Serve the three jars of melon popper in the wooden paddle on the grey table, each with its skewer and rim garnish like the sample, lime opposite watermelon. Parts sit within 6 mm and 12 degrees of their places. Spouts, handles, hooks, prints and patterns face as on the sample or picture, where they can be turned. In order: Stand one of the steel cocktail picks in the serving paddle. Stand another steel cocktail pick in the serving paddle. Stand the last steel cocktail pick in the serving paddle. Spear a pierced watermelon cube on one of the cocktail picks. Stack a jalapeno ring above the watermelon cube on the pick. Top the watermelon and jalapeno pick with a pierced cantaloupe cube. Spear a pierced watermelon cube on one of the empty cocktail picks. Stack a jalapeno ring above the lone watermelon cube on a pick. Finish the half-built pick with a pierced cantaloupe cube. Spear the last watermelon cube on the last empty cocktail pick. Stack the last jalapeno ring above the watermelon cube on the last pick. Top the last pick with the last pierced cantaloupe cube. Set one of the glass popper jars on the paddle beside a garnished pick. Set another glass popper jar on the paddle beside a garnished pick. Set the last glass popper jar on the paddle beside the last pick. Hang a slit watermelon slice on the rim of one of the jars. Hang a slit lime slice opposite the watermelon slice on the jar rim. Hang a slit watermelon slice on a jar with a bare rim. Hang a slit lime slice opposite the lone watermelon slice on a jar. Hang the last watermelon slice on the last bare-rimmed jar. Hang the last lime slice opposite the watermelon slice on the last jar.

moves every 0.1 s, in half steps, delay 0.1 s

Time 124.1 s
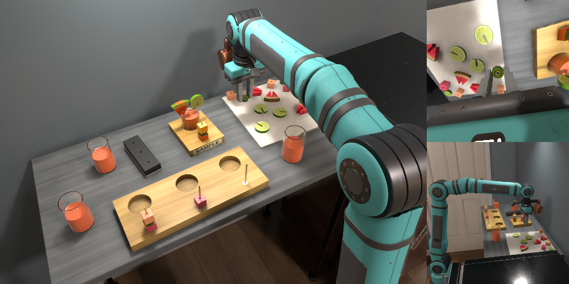C545 R515669457501600500412501452025

R439462339
R435468331
R434472328
R434474328
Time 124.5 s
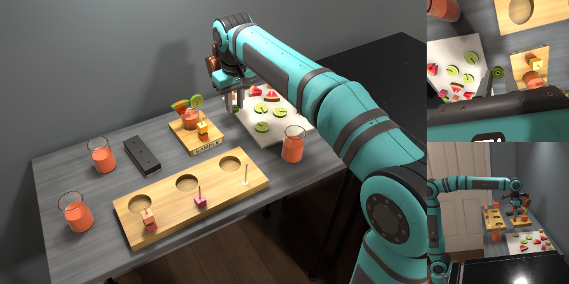C545 R506662435501600501412501452025

R433476326
R433476326
R435476325
R435476327
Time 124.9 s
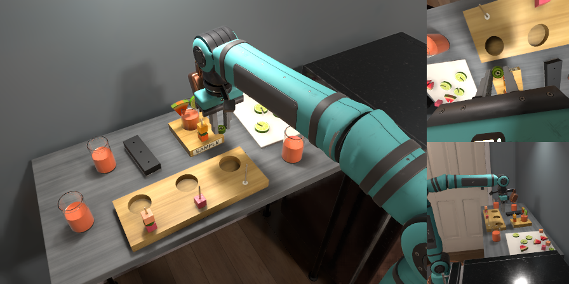C545 R496659409501600501412501452025

R439476339
R446480358
R456482384
R468486413
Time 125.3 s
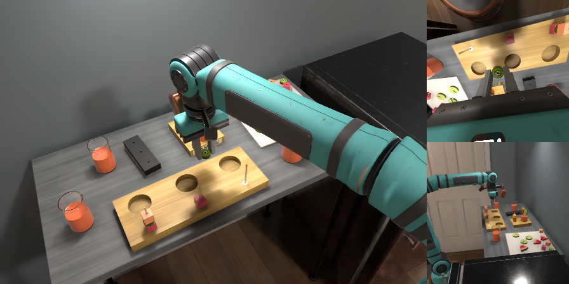C545 R487655385501600501412501452025

R479492441
hold
R495496485498502501500
hold
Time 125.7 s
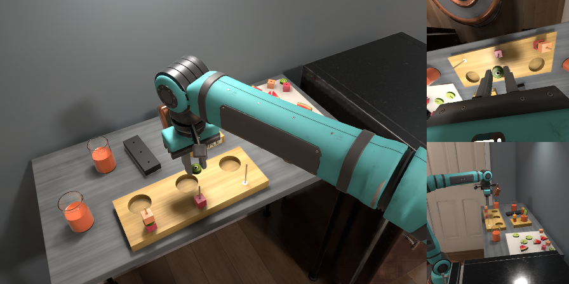C545 R483654374501600501412501452025

hold
R501498497
hold
R504504494
R507512488
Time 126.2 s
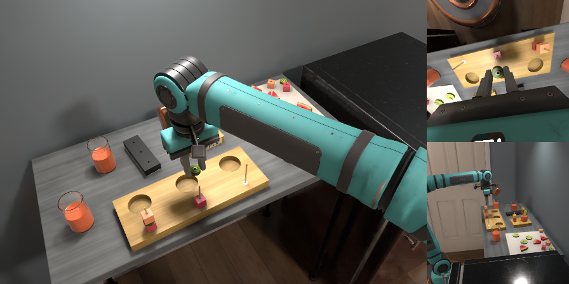C545 R482654373501600500412501452025

R510526484499500503500
R510538484
R508546489
R506544493
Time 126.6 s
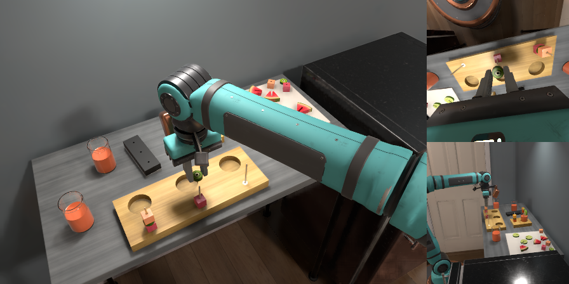C545 R483658372500600500412500452025

R503538496500498500500
R501530497
R501522497
hold
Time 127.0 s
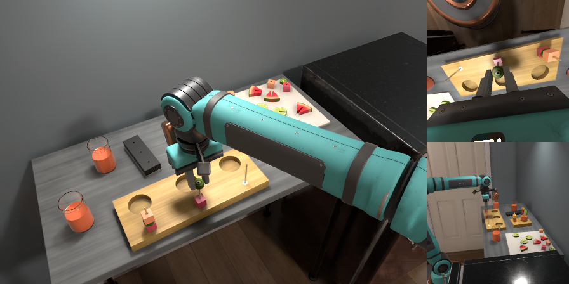C545 R484664371500600499412500452025

R502506499
hold
hold
hold
R500514500
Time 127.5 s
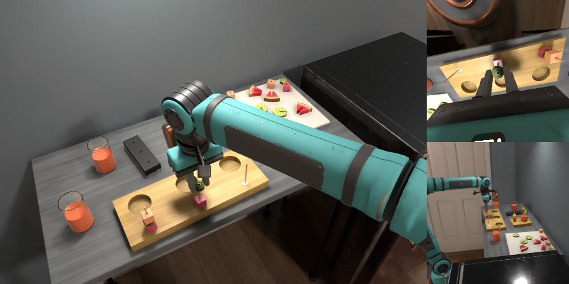C545 R484665371500600499412500452025

R500532500
R498552501500502500500
R499562503
R499558503
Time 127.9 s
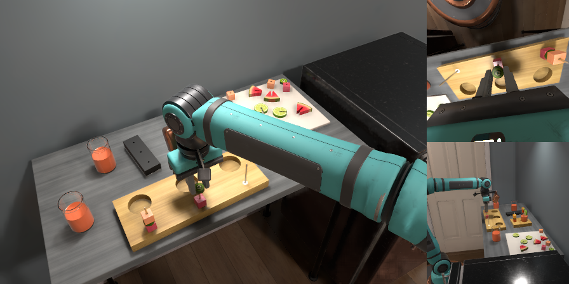C545 R484669371500600499412500452025

R498544501
R500528500
hold
hold
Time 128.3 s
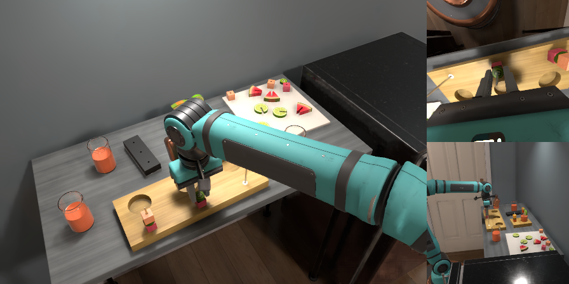C545 R483677372500600499412500452025

hold
R502500499500500500538
hold
hold
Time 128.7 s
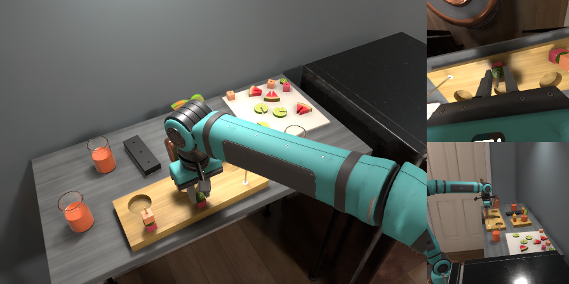C545 R483678372500600499412500452026

R501498497
R501494497
R501478497
R501456497
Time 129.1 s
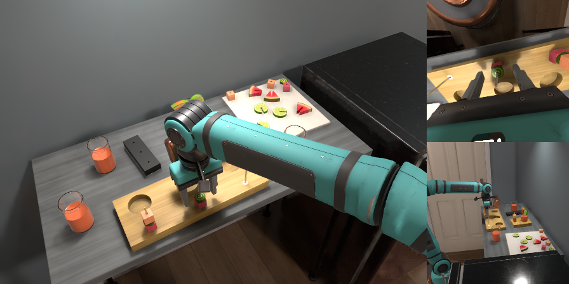C545 R483678372500600499412500452063

R501422497500508500500
R502396499500514500500
R503390501500520500500
R503400507500522500500
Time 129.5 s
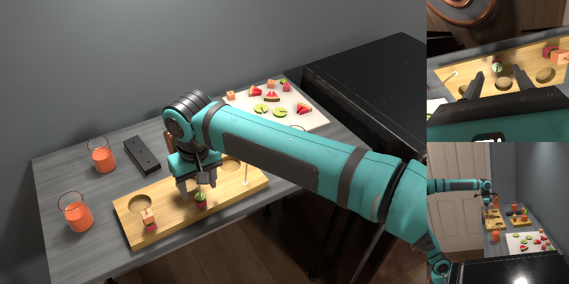C545 R483669372500600499411500455063

R509426533500524500500
R516448566500530500500
R526466610500540500500
R535476643500552500500
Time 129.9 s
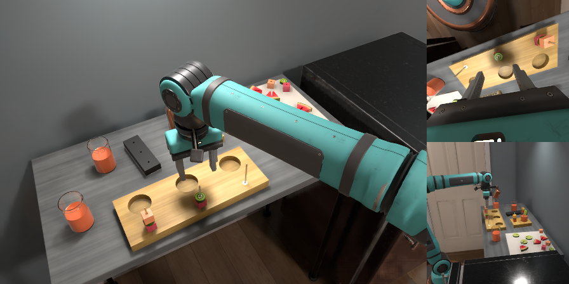C545 R484656376500600499406499466063

R540484667502562499500
R543488679502570499500
R545492684502576499500
R545492684502580499500
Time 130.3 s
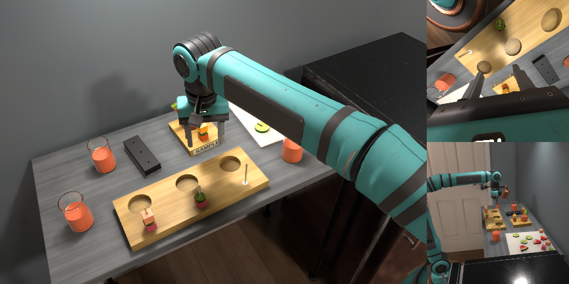C545 R489653398499600499400499494063

R546492686502582499500
R546492686502584499500
R546494686501584497500
R545494684501582497500
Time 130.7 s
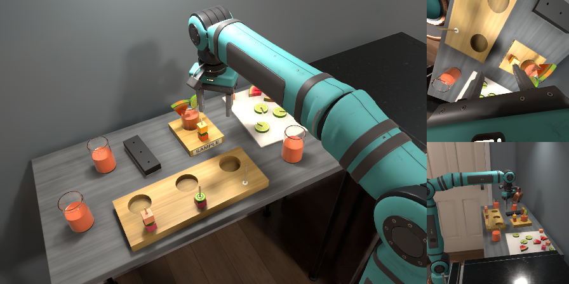C545 R495652426499600499406499535063

R545498683501580497500
R543506679502576499500
R540522667502568499500
R536542651502562499500
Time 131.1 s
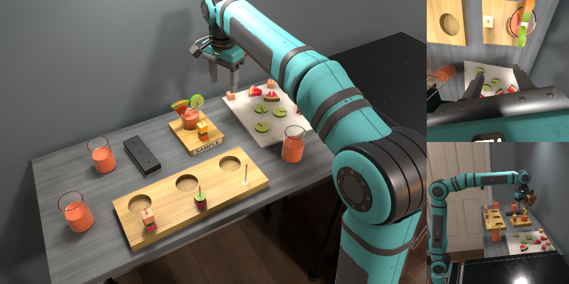C545 R501652453500600499429500570063

R531568625502554499500
R526588601502548499500
R519604573502540499500
R512608549502534499500
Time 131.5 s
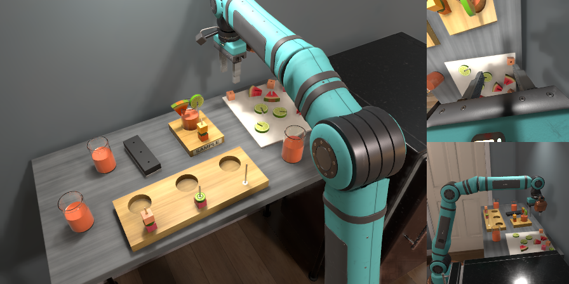C545 R506660475500600500453500588063

R508594527500524500500
R503570512500516500500
R502542504500510500500
hold
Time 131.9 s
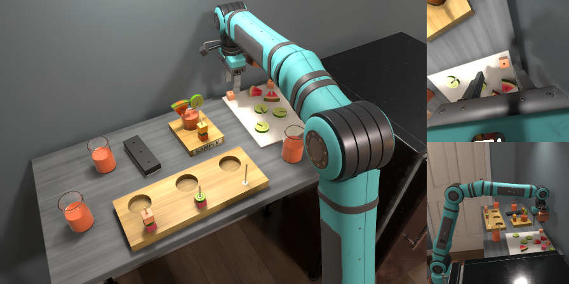C545 R507675481500600500467500594063

hold
hold
hold
hold
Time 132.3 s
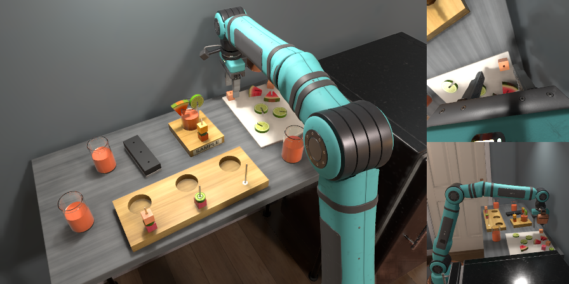C545 R507678481500600500470500595063

R501508497
R501518497
R501530497503500501500
R500536500
R501534497
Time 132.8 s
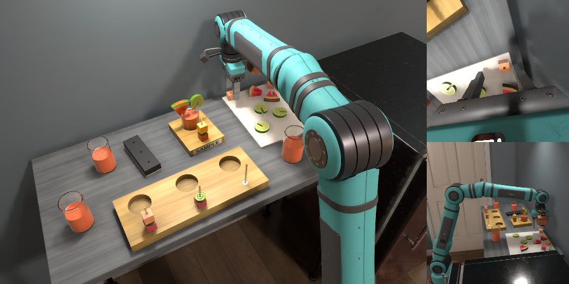C545 R507681481500600500470500595063

R501528497
R501520497
hold
hold
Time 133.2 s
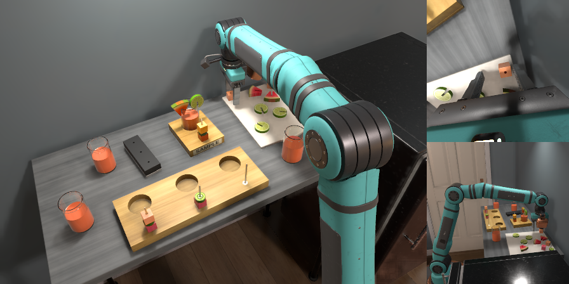C545 R507686481500600501470499595063

hold
hold
R500498500500500500460
R500496500500500500460
R500496500500500500466
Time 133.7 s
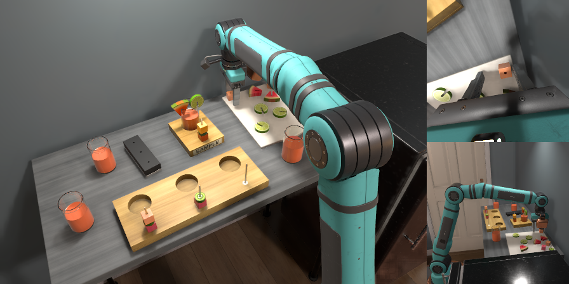C545 R507686481500600501470499595053

R501496497
hold
R501498497
R501494497500500500496
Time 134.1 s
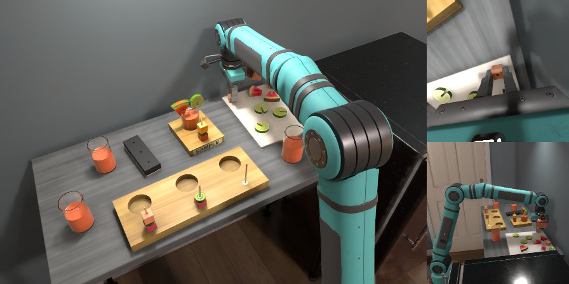C545 R507686481500600501470499595022

R501480497
R501458497
R501422497
R501392497
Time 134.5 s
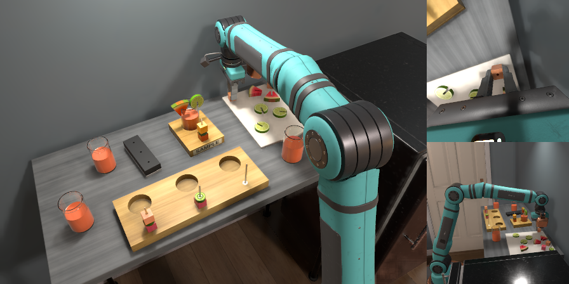C545 R507683481500600501470499595022

R500382491
R496386478
R488404442
R478420402500496500500
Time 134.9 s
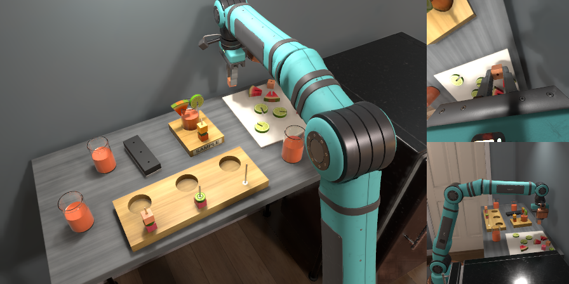C545 R507667480500600501470499595022

R470440362500482500500
R463456338500462500500
R459472325498440501500
R458480318498420501500
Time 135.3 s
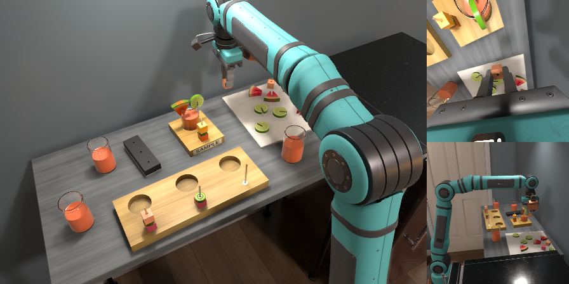C545 R502658460500600501460499592022

R458484314498404501500
R458486314500392500500
R458486314500384500500
R458488314500380500500
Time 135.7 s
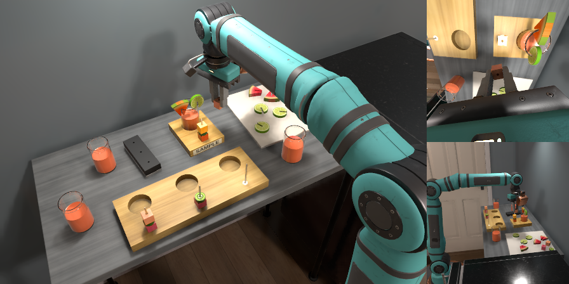C545 R496656433500600501422500562022

R458486314498378501500
R458486314498380501500
R459486316498388501500
R459488320498396501500
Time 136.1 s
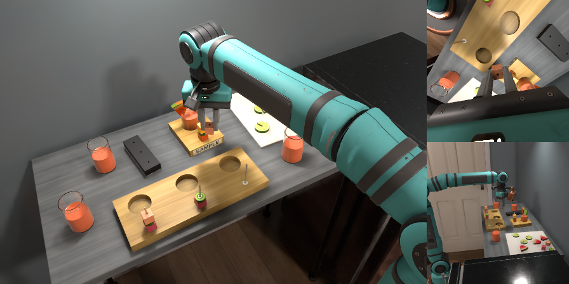C545 R489654406500600501400500505022

R464488336498414501500
R468490358498432501500
R476490389498454501500
R482494420498470501500
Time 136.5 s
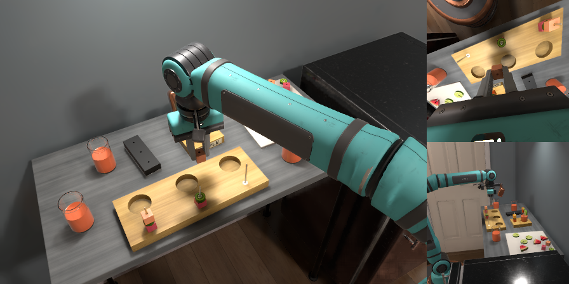C545 R484653381500600501408500461022

R488494452
R495496476498492501500
hold
hold
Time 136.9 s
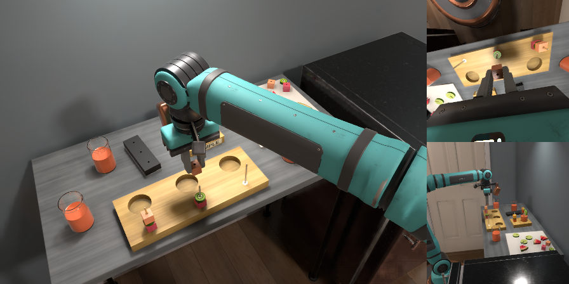C545 R482652374500600500412500452022

R501498497
hold
R501500497
R506510490501498502500
R511524486501496502500
R513538485501494502500
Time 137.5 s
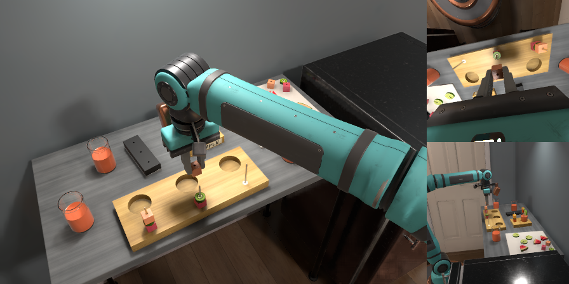C545 R482653373499600500413499451022

R510546489
R506546493
R504542494
R503536496
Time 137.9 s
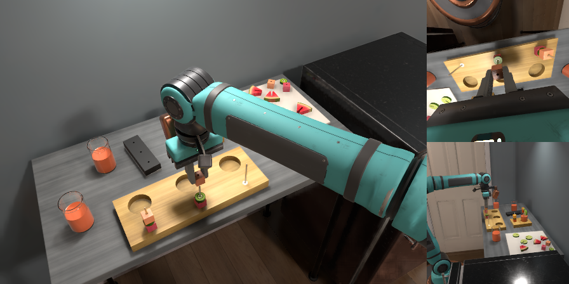C545 R484660372499600500414499449022

R501532497
hold
R502512499
hold
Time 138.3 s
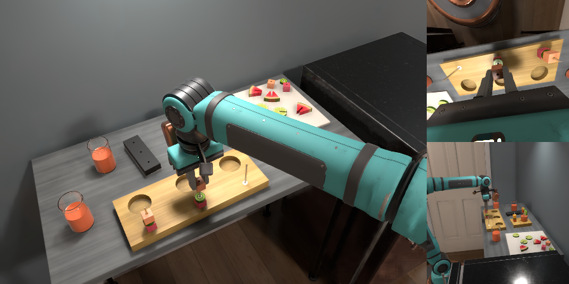C545 R484664371499600500414499449022

hold
hold
hold
R499514498
R498528501
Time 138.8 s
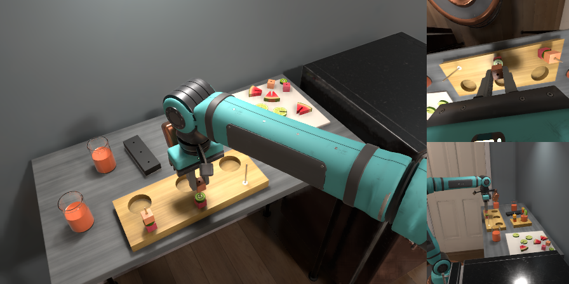C545 R484665372499600500414499449022

R496542502
R496550502
R496546502
R498538501500498500500
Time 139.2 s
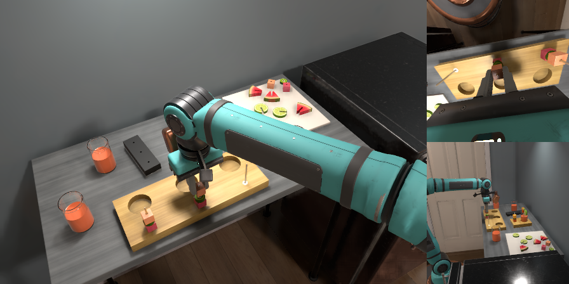C545 R483670372499600500414499449022

R498522501
R500510500
hold
hold
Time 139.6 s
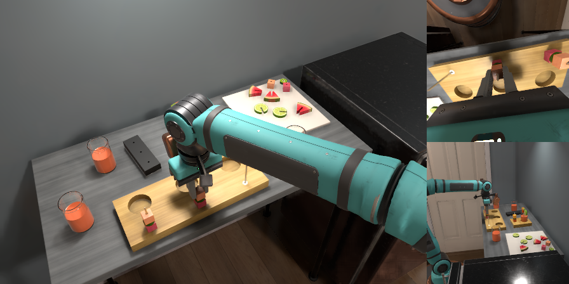C545 R483673372499600500414499449022

R502500499502500499513
hold
hold
R501498497500500500500
R501494497
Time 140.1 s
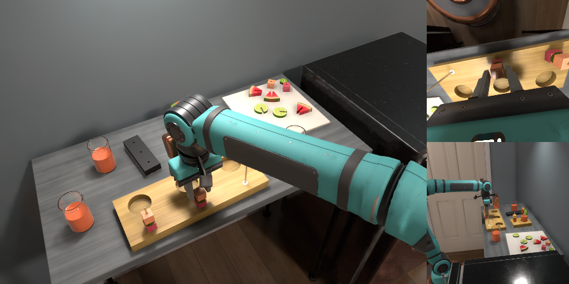C545 R483674372499600500414500449035

R501480497
R501460497
R502432499500496500500
R502412499500494500500
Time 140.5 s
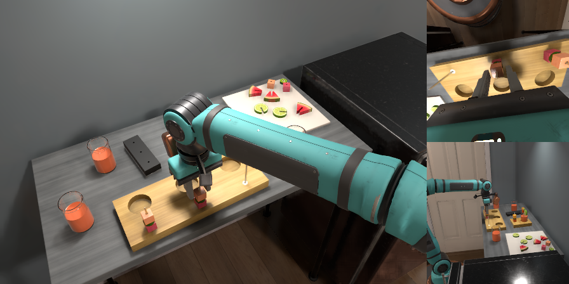C545 R483672372499600500414499449035

R504410505500492500500
R510424511500490500500
R524450537500488500500
R542474564500486500500
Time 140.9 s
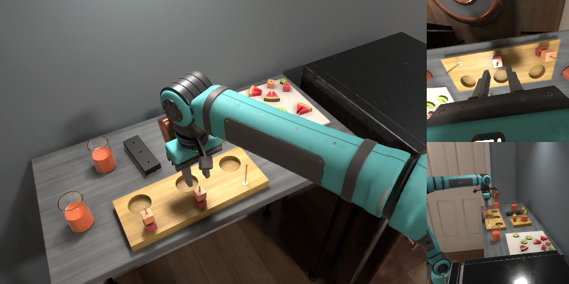C545 R483660373499600500416499446035

R561496600500480500500
R577510625500476500500
R587520642502470499500
R593524649502466499500
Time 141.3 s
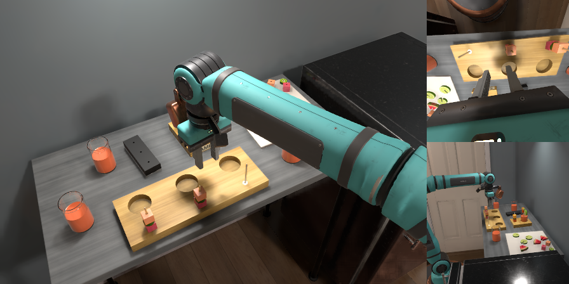C545 R490657385499600499421499438035

R594526652502464499500
R596528651501462497500
R597528653501462497500
R597530653501460497500
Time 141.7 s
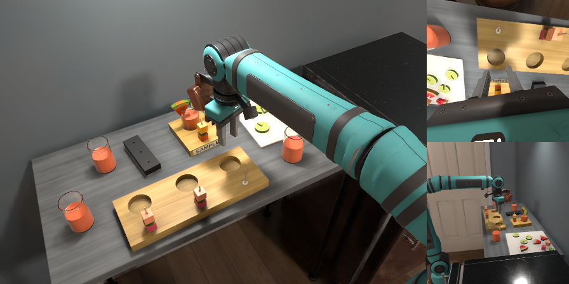C545 R503661407499600499434499425035

R595528654504460498500
R595530654504458498500
R594528652504458498500
R594530652502458499500
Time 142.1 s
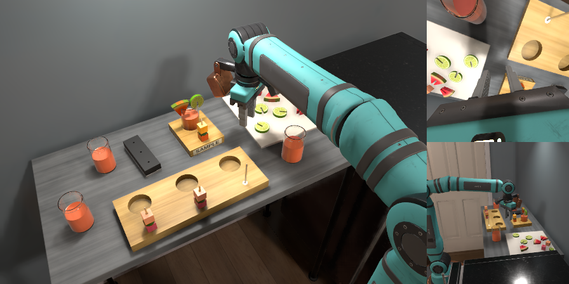C545 R517666431499600499450499413035

R594528652502460499500
R594530652502462499500
R594530652502464499500
R593530653502466499500
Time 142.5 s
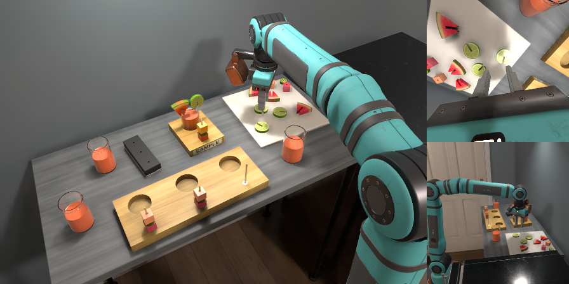C545 R531670453499600500469499405035

R592528651502468499500
R589528646502472499500
R581524632502478499500
R569522613502482499500
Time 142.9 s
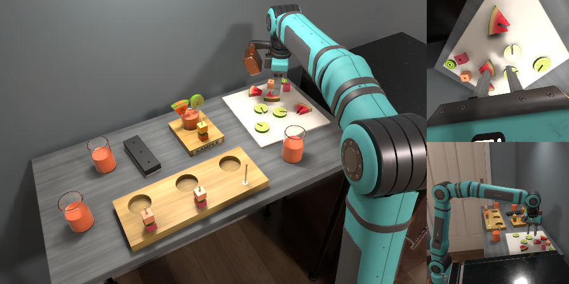C545 R544675476499600500486500401035

R554516585502488499500
R537510560502492499500
R523504534
hold
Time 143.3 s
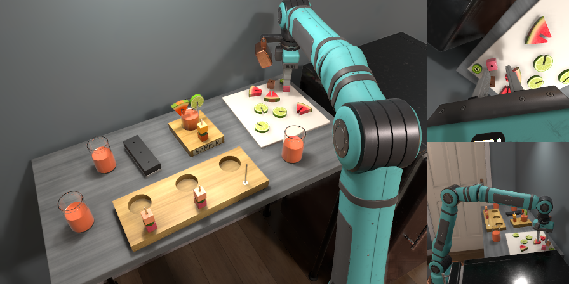C545 R554678492499600500494500400035

hold
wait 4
R496496497
hold
hold
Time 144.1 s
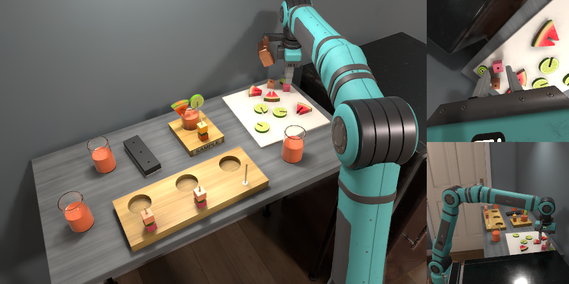C545 R555678494500600500495500400035

hold
hold
R498508496499502498500
R496520497499506498500
R496532497499508498500
